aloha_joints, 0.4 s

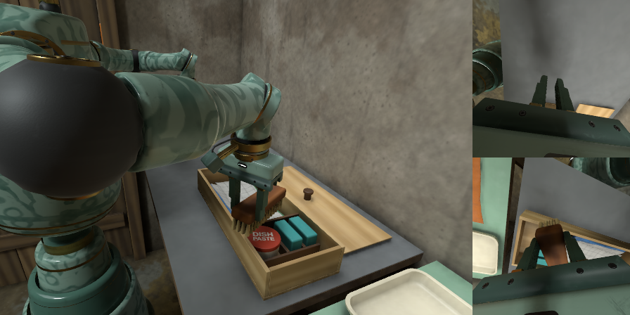R joints 98 72 -97 120 117 -96 40, 410 -317 968, 3 7 -100, -61 79 4, 45. L joints 84 67 -77 126 123 -113 10, 391 289 986, 1 0 -100, 100 8 1, 16. Torso joints 329. Base. Camera 242 -729 1263, 30 87 -39, 95 -31 3
[1.467, 1.172, -1.351, 2.191, 2.149, -1.980, 0.169, 0.15, 1.715, 1.249, -1.699, 2.100, 2.044, -1.668, 0.694, 0.41, 0.329, 0.000, 0.000, 0.000]

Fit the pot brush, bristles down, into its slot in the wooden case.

[1.466, 1.172, -1.351, 2.190, 2.148, -1.980, 0.167, 0.15, 1.759, 1.205, -1.759, 1.983, 2.055, -1.677, 0.880, 0.34, 0.329, 0.000, 0.000, 0.000]
